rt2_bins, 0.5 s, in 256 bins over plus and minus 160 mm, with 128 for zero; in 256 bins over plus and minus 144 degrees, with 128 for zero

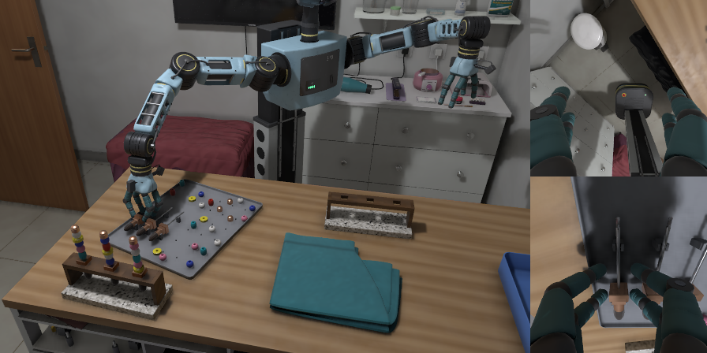R 161 -765 883, 5 -13 -99, 92 38 0, 28, tips 19 -22 131, 19 22 131, -19 22 131, -19 -22 131. L 562 184 1140, 0 0 -100, 0 -100 0, 112, tips 19 66 131, 19 -66 131, -19 -66 131, -19 66 131. Base. Camera 1225 -1138 1657, -67 53 -52, 62 78 0

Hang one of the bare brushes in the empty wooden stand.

0 128 128 128 128 128 128 222 128 134 128 128 122 128 128 124 128 128 131 128 128 128 128 128 128 128 0 128 128 128 128 128 128 128 128 128 128 128 128 128 128 128
